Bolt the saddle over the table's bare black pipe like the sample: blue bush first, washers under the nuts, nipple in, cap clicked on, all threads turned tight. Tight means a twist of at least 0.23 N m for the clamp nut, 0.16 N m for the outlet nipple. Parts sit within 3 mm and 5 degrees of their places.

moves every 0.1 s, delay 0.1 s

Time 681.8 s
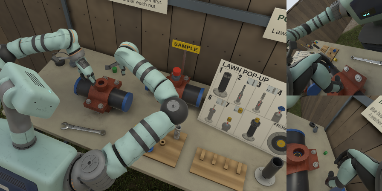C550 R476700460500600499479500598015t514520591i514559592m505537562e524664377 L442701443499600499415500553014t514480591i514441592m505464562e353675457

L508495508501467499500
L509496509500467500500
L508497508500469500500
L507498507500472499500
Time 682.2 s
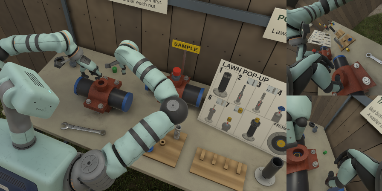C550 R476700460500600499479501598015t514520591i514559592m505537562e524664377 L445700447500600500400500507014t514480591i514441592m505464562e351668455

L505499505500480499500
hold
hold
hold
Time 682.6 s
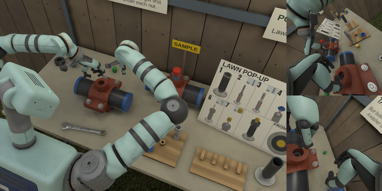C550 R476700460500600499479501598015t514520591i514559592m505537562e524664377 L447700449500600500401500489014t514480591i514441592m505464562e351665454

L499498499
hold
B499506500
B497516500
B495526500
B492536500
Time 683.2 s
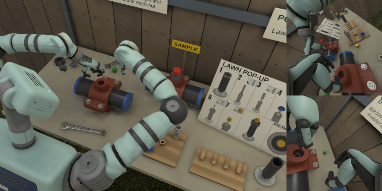C550 R473700461499600499479501598015t514520591i514559592m505537562e518664379 L444700449500600500401500489014t514480591i514441592m505464562e344665456

B490546500
B489553500
B489558500
B488562501
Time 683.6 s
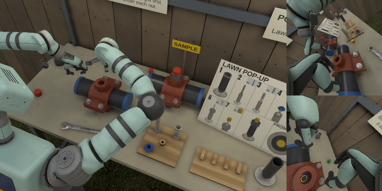C550 R451700465500600499479501598015t514520591i514559592m505537562e495664383 L421699454500600500401500489014t514480591i514441592m505464562e322665460

B487564501
B487564500
B487561500
B488557500
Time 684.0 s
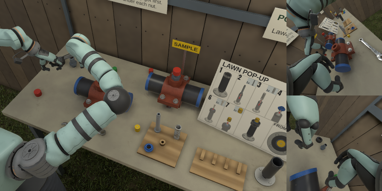C550 R426700470500600499479501598015t514520591i514559592m505537562e474664388 L397700459500600500401500489014t514480591i514441592m505464562e301665465

B490551500
B491544500
B493534500
B495524500
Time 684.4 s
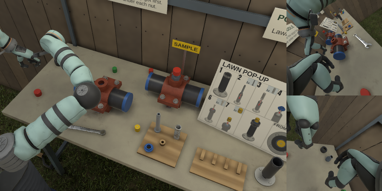C550 R401700476500600499479501598015t514520591i514559592m505537562e448664393 L371700464501600499401501489014t514480591i514441592m505464562e275665470

B497513501
hold
hold
hold
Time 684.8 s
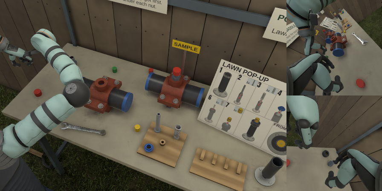C550 R396700476500600499479501598015t514520591i514559592m505537562e445664393 L367700465501600500401500489014t514480591i514441592m505464562e271665471

hold
hold
hold
hold
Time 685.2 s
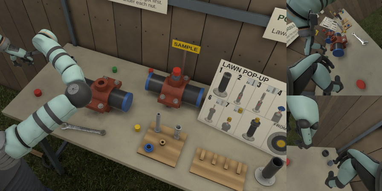C550 R397700476500600499479501598015t514520591i514559592m505537562e445664394 L367700465500600500401500489014t514480591i514441592m505464562e271665471

hold
hold
Lt500502502i500497503m500500503
Lt500509510i500489511m499497518
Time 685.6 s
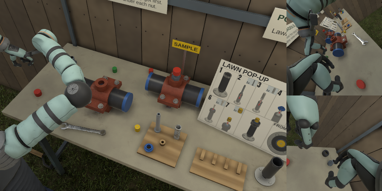C550 R397700476500600499479501598015t514520591i514559592m505537562e445664394 L367700465500600500401500489014t514480591i514441592m505464562e271665471

Lt501521513i503478513m499480535
Lt501527510i505476508m500460537
Lt499520503i503484501m501457524
Li504493499m501468508
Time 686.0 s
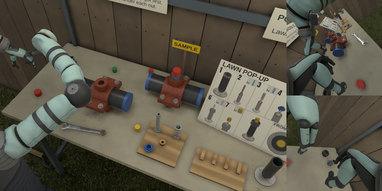C550 R397700476500600499479501598015t514520591i514559592m505537562e445664394 L367700465500600500401500489064t515503604i517415605m504437602e271665471

Lt498505499m501481501
Li502497499
hold
Rt500499501i500501501
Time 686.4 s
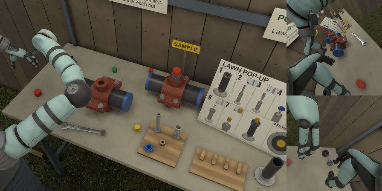C550 R397700476500600499479501598015t514520591i514559592m505537562e445664394 L367700465500600500401500489080t513511603i520411605m505411606e271665471

Rt500495506i500506507m499500508
Rt500485513i501517513m499507526
Rt500476512i503525511m499531539
Rt499475506i505521504m501551532
Ri503509500m501539516
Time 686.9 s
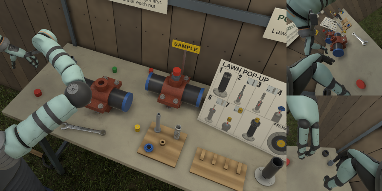C550 R397700476500600499479501598054t514501604i516582606m504553598e445664394 L367700465500600500401500489080t513511603i520411605m506411606e271665471

Ri504504499m501526503
hold
Ri502503499m500506499
Rt500504501i500499500m500501499 Lt500499500i500501500m500501499
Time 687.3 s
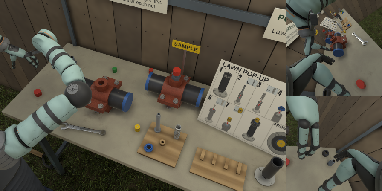C550 R397700476500600499479501598081t513490603i520589604m505588606e445664394 L367700465500600500401500489080t513511603i520411605m506411606e271665471

R501504507500504500500t500509501i500493501m500494500 L499508499t500494502i500507501m500506500
R503511519500510500500i500487501m500488500 L499522499t500488501i500512501m500512500
R504517530500516500500t499506500i500494500m500488500 L499533499t500486501m500512500
R504521537501519500500t499504500i500496500m500495500 L499539500500499500500i500505498m500510500
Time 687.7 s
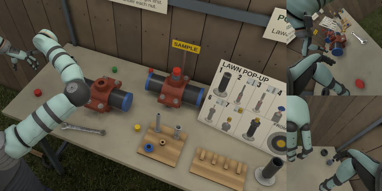C550 R398703482500600499489501599069t513498605i520579606m505581605e441665399 L367706465500600500401500489068t513502605i520423607m505419605e271670472

R505523539501520499500 L499539499t500498500i500499499m500505500
R506523538501521499500t500515500i500492500m500494499 L499536498t500498500i500502500
R505521536502520499500t500502500i500498500m500498500 L499532498t500494500m500503500
R505520534502518499500 L499529498t500501500i500499500m500501500
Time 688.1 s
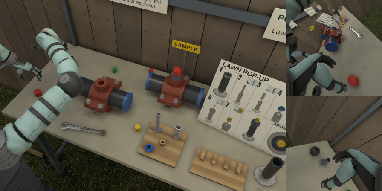C550 R400714499499600499519501598054t512507605i520574606m505574605e429670412 L367724465500600500401500488057t513496605i520425606m505426605e271679473

R505517530501516499500 L499524499t500498500i500501500m500502500
R504515526501514500500 L499519499t501485499i500508500m500507499
R503513521501512500500 L500512498t500500499i500501500m500499500
R502510517501510499500 Lt500503499i500500499m500498500
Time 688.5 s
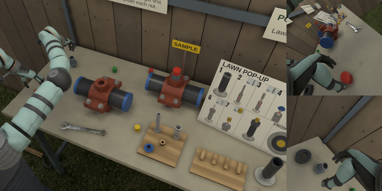C550 R402722512499600499541501591059t512503605i520575605m505575605e416676421 L367734465500600500401500488044t513487605i520430606m505431605e271685473

R502505510501507499500 Lt499508500i500497500m500496501
R501501503 Li500499500m500498500
R500499499 L500498499t500502500
hold
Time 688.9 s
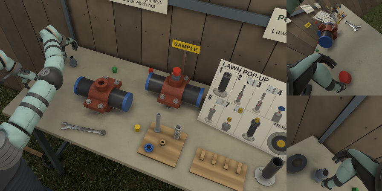C550 R402725517500600499548501588060t512503605i520576605m505575605e411678423 L367735465500600500401500488054t512494604i520427606m505427605e271685473

hold
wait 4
R500498497
hold
hold
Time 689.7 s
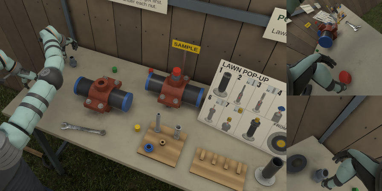C550 R402725517500600500548500588060t512503605i520576605m505575605e411678423 L367735465500600500401500488055t513494604i520427606m505427605e271685473

R500507497501501500500 L500506499501499501500
R500516496 L501513499
R501520496500501500500 L501516499
R501519497500501500500 L501514499
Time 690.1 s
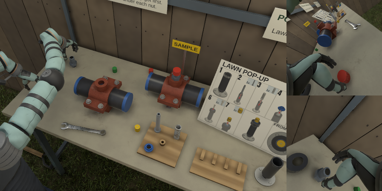C550 R403729516500600500549500587060t512503605i520576605m505575605e412681423 L367739465499600500401499487055t513494604i520427606m505427605e272688474

R500518498 L500512499
R499515498 L500510498
R499513498 L500507498
R500511498e495506502 L499506499
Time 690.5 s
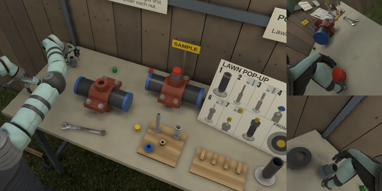C550 R403738516500600500550500587060t512503605i520576605m505575605e412685423 L367744465499600500401499487055t513494604i520427606m505427605e272692473

R500509498
R499506498 L500500499
hold
hold
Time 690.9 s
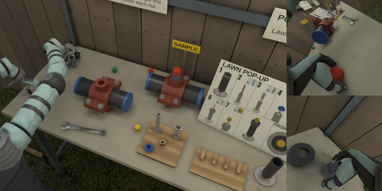C550 R403742516500600500550500587060t512503605i520576605m505575605e411686424 L367746465499600500401500487055t513494604i520427606m505427605e272692473

hold
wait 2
R500499498t500505500i500496500m500495500 Lt500494500i500504500m500505500
hold
Ri500496500m500495500 Li500504500m500505500
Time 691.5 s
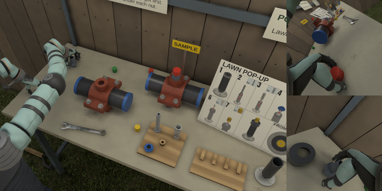C550 R403742516500600500550500587053t512506605i520573605m505572605e411686424 L367746465499600500401500487048t513491604i520430606m505430605e272692473

Rt500504500i500495500m500495500 Lt500495500i500504500m500505500
Rt500504500m500495500 Lt500496500i500504500m500505500
Rt500504500i500495500m500495500 Lt500496500i500505500m500505500
Rt500504500i500495500m500495500 Lt500496500i500505500m500505500
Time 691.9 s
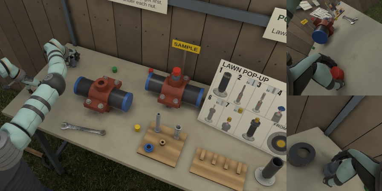C550 R403742516500600500550500587044t512511605i520568605m505566605e411686424 L367746465499600500401500487038t513486604i520434606m505436605e272692473

Rt500504500i500495500m500495500 Lt500496500i500506500m500505500
Rt500504500i500495500m500495500 Lt500496500i500506500m500505500
R500498498t500504500i500495500m500495500 Lt500496500i500506500m500505500
Rt500504500i500494500m500494500 Lt500501500i500506500m500499500
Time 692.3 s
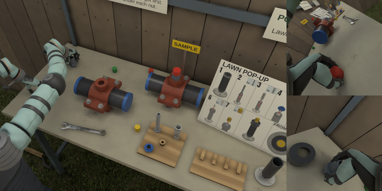C550 R403742516500600500550500587034t512514605i520562606m505561606e411686424 L367746465500600500401500487030t513483605i520440606m505441606e272692473

Rt500499500i500497500m500500499 Lt500499500i500502500m500501500
Rt501508499i500497499m500497498 Lt500490498i500504498m500505498
Rt501517496i499494498m500493497 Lt501482496i499507498m500508497
Rt502523494i499491497m500490497 Lt501484496
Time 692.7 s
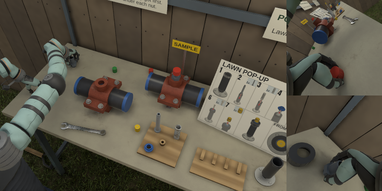C550 R403742516500600500550500587032t513515604i520560605m505560605e411686424 L367746465499600500401500487028t513482604i520442605m505442605e272692473

Rt502521495
R500496498i499489498m499489497 L500497499i499508498m500507498
R500494498 L500495499t501485497m500508498
R500491498t501521495 L500491499
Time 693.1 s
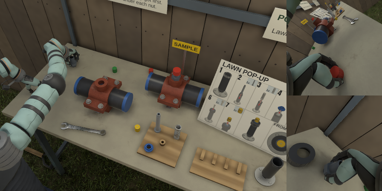C550 R403741516500600500550500587031t513516604i520560605m505559605e411685424 L367745465499600500401499487027t513482604i520442605m506442605e272692474

R500488497 L500488499t502484496
R496484492500496500500 L494484501t502483496m499508497
R490480484500489500500 L484478505
R484475476500483500500 L476472509i499509498
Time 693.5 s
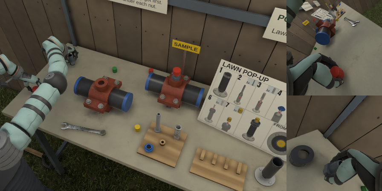C550 R401735513500600500543500590031t512516604i520559605m505559605e417681421 L364739466500600501401500487027t513482604i520442605m505442605e268687473

R480471471500478500500 L470467512t502481495m500509497
R478468468500476500500 L467464513t502479494i498510497
R477467467500475500500 L465464513
R477467467499474500500e519485482 L466465514
